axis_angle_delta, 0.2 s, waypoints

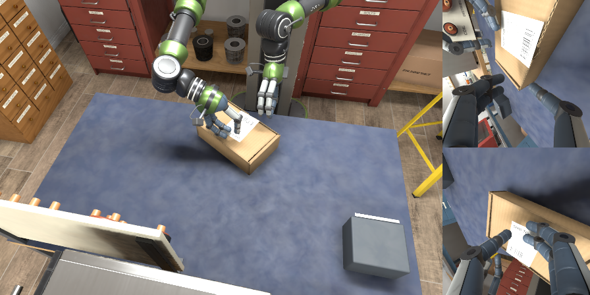R 586 -33 99, 4 50 -87, -7 -86 -50, 21, tips 0 -16 145, 12 25 149, -12 18 148. L 500 55 103, 79 5 -61, -61 20 -77, 40, tips 0 29 145, 12 -28 147, -12 -28 147. Base. Camera 1080 102 764, -53 -18 -83, -27 96 -4

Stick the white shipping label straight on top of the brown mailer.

right position: -1.0 0.8 -0.2; rotation: 0.00 0.05 -1.00 1.0; gripper: 1.5; thumb: 0.0 0.0 0.0; index: 0.0 -0.9 -0.3; middle: 0.0 -0.3 -0.1
left position: 0.9 1.7 -0.9; rotation: -0.08 0.51 -0.86 18.1; gripper: 4.0; thumb: 0.0 -0.1 0.1; index: 0.0 0.0 0.0; middle: 0.0 0.0 0.0
base: 0.0 0.0 0.0
